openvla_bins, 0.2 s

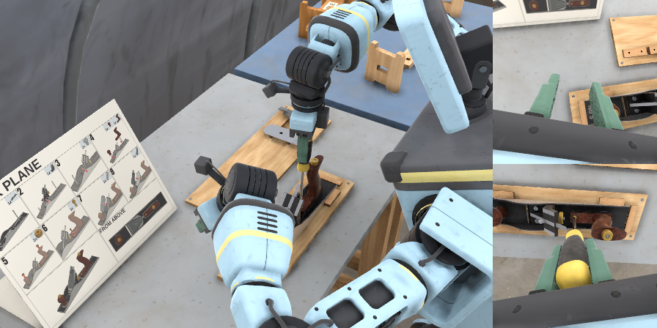R 125 -27 1346, 1 78 62, 27 -60 75, 29. L -66 109 1206, -35 34 87, 79 -39 47, 41. Base. Camera 1025, 0 -78 -63

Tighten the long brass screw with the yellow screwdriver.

128 128 128 129 133 132 0 128 128 128 128 128 128 94 128 128 128
